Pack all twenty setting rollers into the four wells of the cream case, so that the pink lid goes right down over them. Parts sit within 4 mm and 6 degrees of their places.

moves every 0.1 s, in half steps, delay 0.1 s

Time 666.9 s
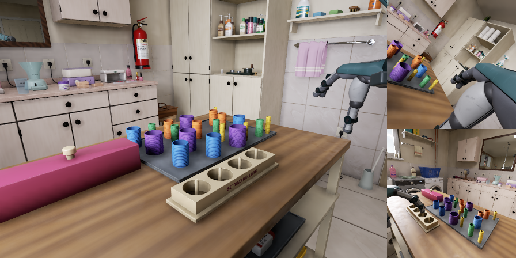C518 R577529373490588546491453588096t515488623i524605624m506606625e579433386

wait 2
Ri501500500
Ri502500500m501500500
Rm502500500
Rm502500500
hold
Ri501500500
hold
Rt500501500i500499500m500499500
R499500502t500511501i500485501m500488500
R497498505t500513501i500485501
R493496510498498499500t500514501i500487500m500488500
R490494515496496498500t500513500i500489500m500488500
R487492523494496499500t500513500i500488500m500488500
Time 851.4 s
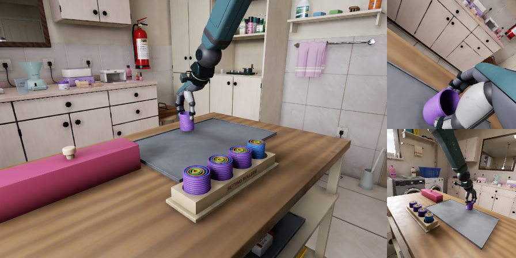C518 R494548451500600500447500585046t515516624i524576626m507577625e546432374

R517426475
R530436455
R542452436
R549470421
R554484415
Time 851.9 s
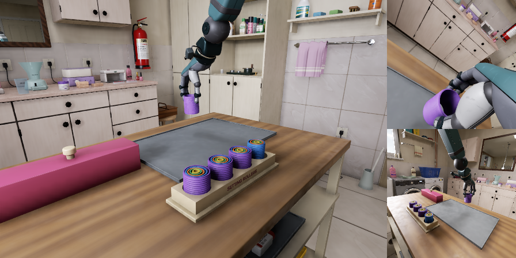C518 R500533442499600501447499585046t515516624i524576626m507577625e549414370

R556494409
R559500409
R558502406
R558502406
R557502408
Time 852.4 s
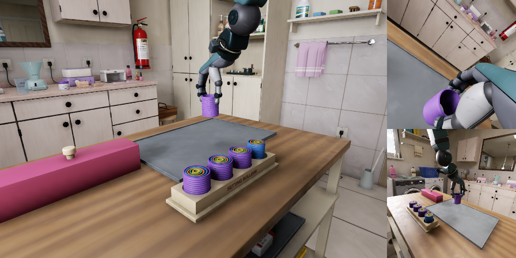C518 R516531417500600501447499585046t515516624i524576626m507577625e554397363

R559502409
R559502409498502499500
R558502410
R554502415
R548502423
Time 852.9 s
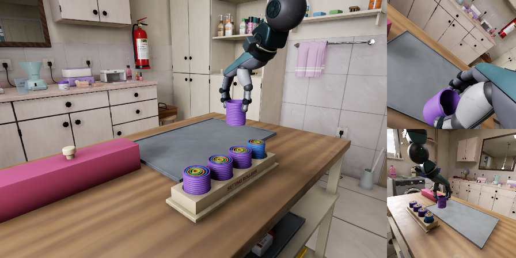C518 R531531394499600501448499585046t515516624i524576626m507577625e557391359

R537506440
R527508457
R513510477
R504510491
hold
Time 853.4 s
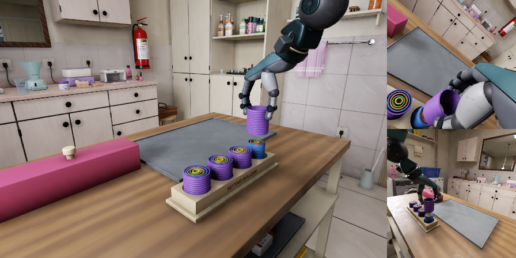C518 R538533382500600500448500585046t515516624i524576626m507577625e557392359

hold
hold
R502508501499502502500
R501518503498506504500
R501526503498506504500
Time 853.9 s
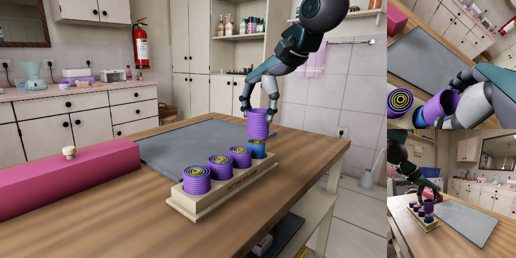C518 R538535382499600500449500586046t515516624i524576626m507577625e556394361

R501528503498506504500
R502528501
R502526501
R502534501
R502546501
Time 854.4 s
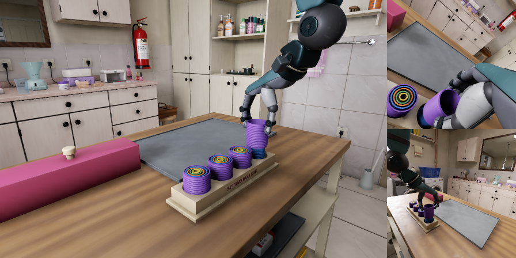C518 R539542382497600499452500587046t515516624i524576626m507577625e553402366

R500552500
R500548500
R501536498
R503524499t500506499i500497499m500497499
R500514500t500502500i500499500m500499500
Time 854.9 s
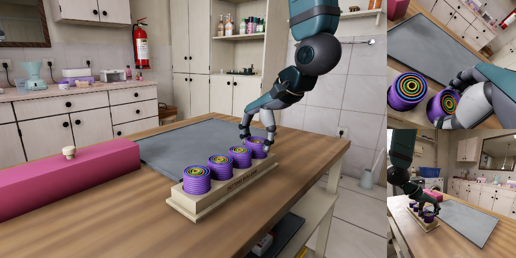C518 R539552382497600499452500587046t515515624i524576626m507577625e551412370

Rt500499500i500501500m500501500
Rt500497500i500504500m500504500
Rt500496500i500506500m500506500
Rt500494500i500507500m500506500
Rt500497500
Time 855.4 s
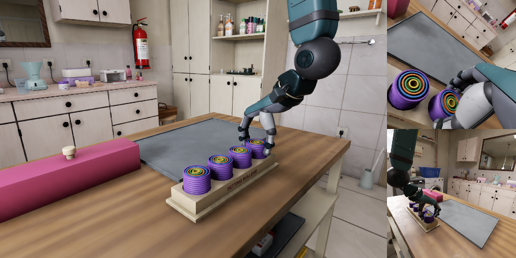C518 R539554382497600499451500587057t515510624i524582626m507583625e550414371

hold
hold
hold
R502486501i499500500
R502470501t500507500i499495500m500494500
R500450500t500512500i500489500m500488500
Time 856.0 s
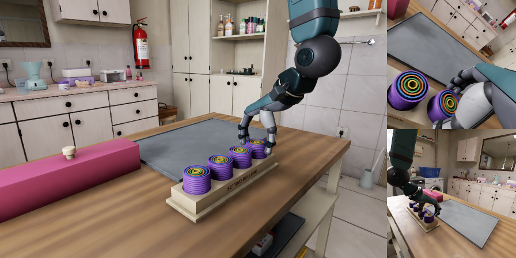C518 R539551383497600499452499587058t515511624i524583626m507583625e551411370

R497436496i500489500
R476434495499494502500t501503500i500499500m500499500
R449444491499488502500t500502500i500497500m500498500
R419466488499482502500t500501500m500498500
R399486485499478502500t500505499i500494499m500495499
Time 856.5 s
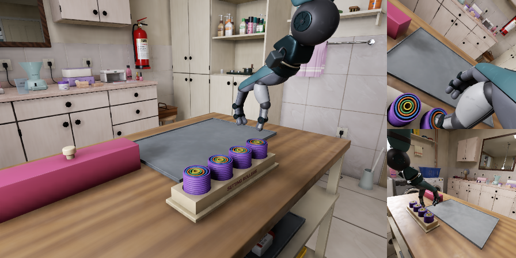C518 R530537381496600499445499584039t515520624i524574626m507573625e550397359

R387496482496478503500t500501500i500498500m500499500
R383498480496480503500
R384498478498480504500i500501500
R384500478498482504500
R383500480498484504500
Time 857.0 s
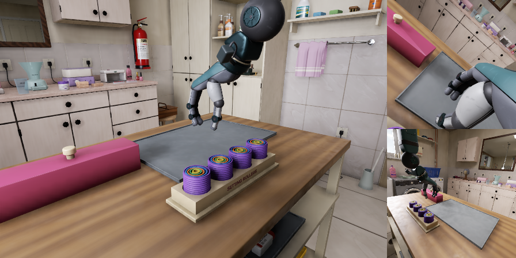C518 R501536376495600496431499572036t515521624i524572625m507572625e538398350

R384500478496484503500
R386500479496486503500
R386500479498488504500
R386500479498488504500
R385498481498490504500
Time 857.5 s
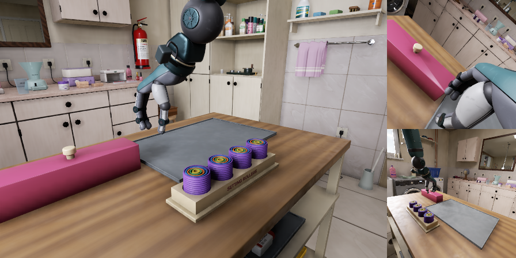C518 R471537371494600493422500563036t515521624i524572625m507572625e528403342

R385498481496490503500
R388500480496492503500
R388500480496492503500
R394500481498492504500
R410500484498494504500
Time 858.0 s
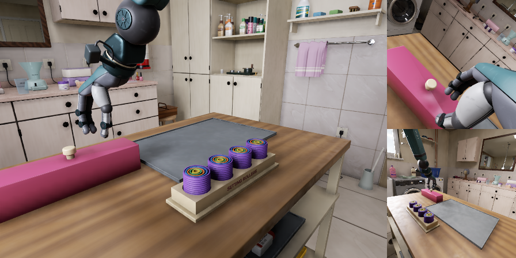C518 R442537366493599489418501557036t515521624i524572625m507572625e520414336

R433504488
R461506493
R486508498
hold
hold
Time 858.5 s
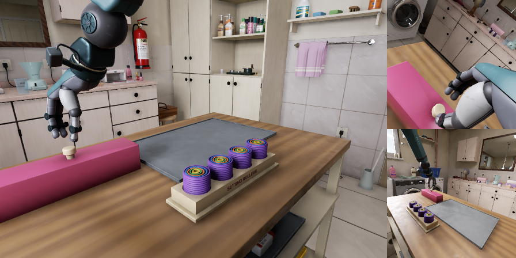C518 R433538365492599488417500555036t515521624i524572625m507572625e516420335

R500500500500500500500
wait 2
Ri500501500
Rt500497501i499505502m499496498
Rt500488502i497514502m499483487
Rt501477501i497526500m499474469
Rt501473498i495524498m500477460
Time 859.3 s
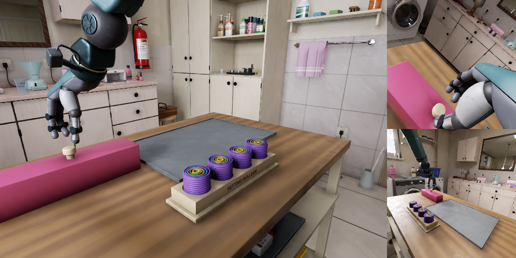C518 R433538365492599488417500555047t515509626i522587627m505554610e516420335

Ri495515497m501489468
Rt500488497i495508497m501497483
Rm500499493
Rm500500495
Rt500499500
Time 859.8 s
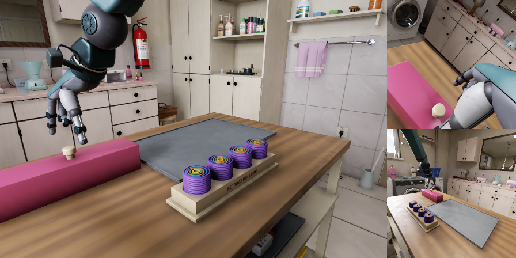C518 R433538365492599488417500555071t515488623i515605624m506543576e516420335

Rm500501498
hold
Rt500512502i500483502
R500502500i500482502
R500504500t500514501i500485501
R500506500t500510500i500489500
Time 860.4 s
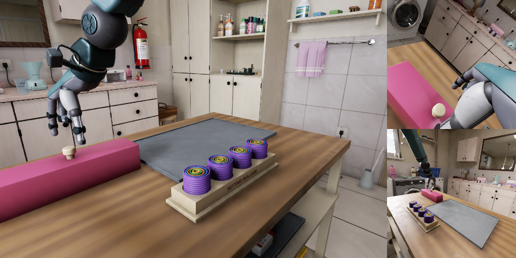C518 R433538365492599488417500555053t515498625i515589626m506544574e516420335

R500508500t500509500i500489500
R500512500t500510500i500489500
R500514500t500510500i500495500
R500514500t500508500i500495500
R500514500t500509500i500496500
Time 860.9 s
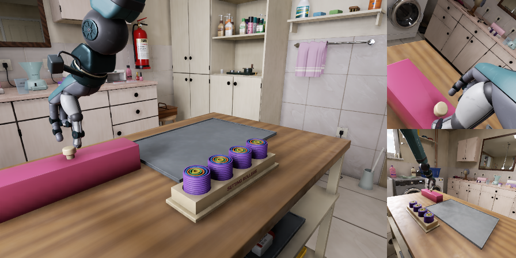C518 R433541365492599488417500555031t515513625i515576626m506544574e516423335

R500514500t500500499i500496499
R500512500t500504499i500492499m500500497
R500512500t500501500i500499500m501500500
R502512501t500506500i500497500m500500499
R502512501t500501500i500502500m500500502
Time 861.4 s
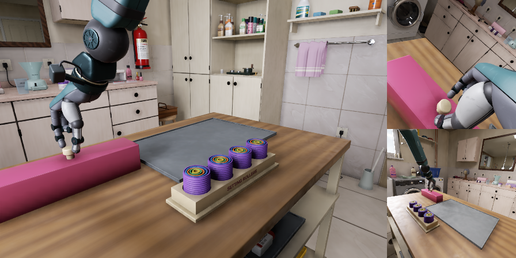C518 R433544364492599488417500555022t515519624i516570625m506543573e515425336

R500512500t500501500i500502500
R500510500
R500508500
R500506500
hold
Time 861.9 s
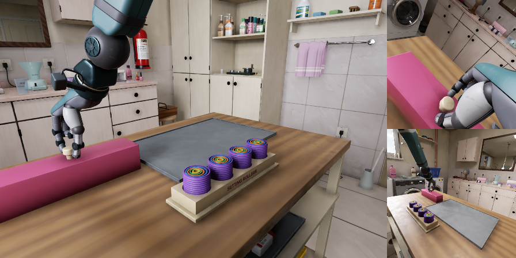C518 R433547365492599488417500555022t515521624i516572625m506543574e515427336

hold
Rt500505500i500496500
hold
Rt500505500
Rt499505500i499496500
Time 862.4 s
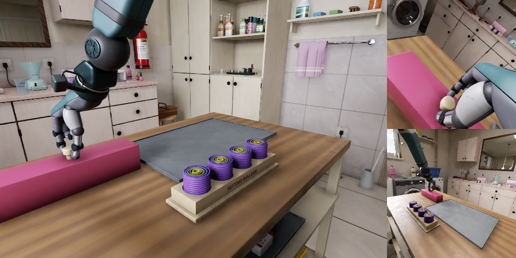C518 R433547365492599488417500555015t516526624i516568625m506543574e515428336

Ri499496500
Rt500505500i500496500
Rt500501500i500499500
Rt501505499i501496499m500500499
Rt501509498i501492498m500500497
hold
Rt500509498i501491498m500500497
Rm500500497
Rm500500497
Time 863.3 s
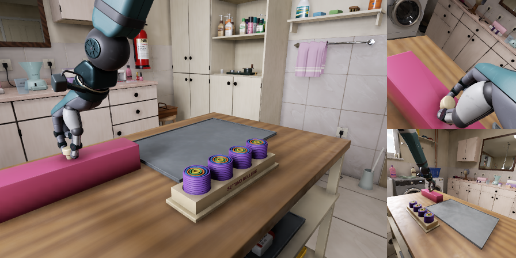C518 R433547365492599488417500555011t515529625i515565625m506544571e515428336

Rm500500497
hold
Rm500500497
R500496500502498501500
R498492499503496499500m500500497
